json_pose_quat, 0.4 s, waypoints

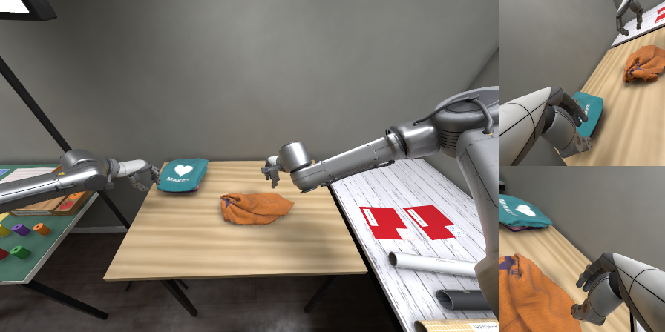R 652 -104 162, 1 1 -100, 98 19 1, 32, tips 15 27 134, 25 74 135, 7 75 135, -12 76 131. L 648 374 158, 12 -7 -99, -79 60 -14, 28, tips 15 -29 135, 25 -73 136, 7 -73 136, -12 -73 131. Base. Camera 141 -1 677, 76 -2 -65, -3 -100 0
{"right": {"position": [0.652, -0.104, 0.162], "rotation": [0.000, 0.638, 0.770, 0.004], "gripper": 0.032, "thumb": [0.015, 0.027, 0.134], "index": [0.025, 0.074, 0.135], "middle": [0.007, 0.075, 0.135], "ring": [-0.012, 0.076, 0.131]}, "left": {"position": [0.648, 0.374, 0.158], "rotation": [0.036, -0.444, 0.893, -0.059], "gripper": 0.028, "thumb": [0.015, -0.029, 0.135], "index": [0.025, -0.073, 0.136], "middle": [0.007, -0.073, 0.136], "ring": [-0.012, -0.073, 0.131]}, "base": [0.000, 0.000, 0.000]}

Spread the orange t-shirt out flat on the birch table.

{"right": {"position": [0.652, -0.256, 0.146], "rotation": [0.001, 0.780, 0.626, -0.002], "index": [0.025, 0.073, 0.135], "middle": [0.007, 0.074, 0.135], "ring": [-0.012, 0.075, 0.131]}, "left": {"position": [0.635, 0.297, 0.153], "rotation": [0.033, -0.388, 0.918, -0.079], "gripper": 0.029, "thumb": [0.015, -0.028, 0.135], "index": [0.025, -0.074, 0.136], "middle": [0.007, -0.074, 0.136], "ring": [-0.012, -0.074, 0.131]}}
